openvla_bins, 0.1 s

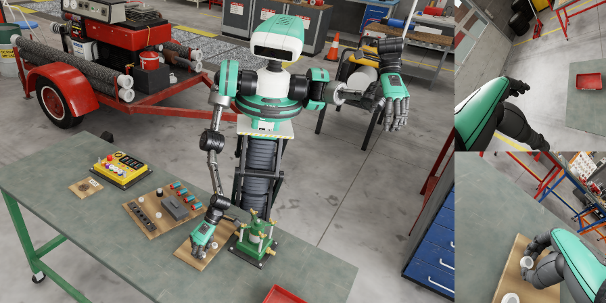R -96 404 1337, -8 83 55, -63 39 -67, 19, tips 15 30 124, 23 64 125, 6 64 124, -10 40 63, -21 39 57. L 477 -104 1055, -8 83 55, -7 -56 83, 96, tips 15 12 123, 21 -106 124, 4 -106 125, -13 -107 122, -28 -104 102. Base. Camera 1103, 7 -83 -55

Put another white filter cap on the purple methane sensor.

128 127 128 128 128 128 12 128 128 128 128 128 128 128 128 128 128 128 128 128 128 128 128 128 128 128 128 128 255 128 128 128 128 128 128 128 128 128 128 128 128 128 128 128 128 128 128
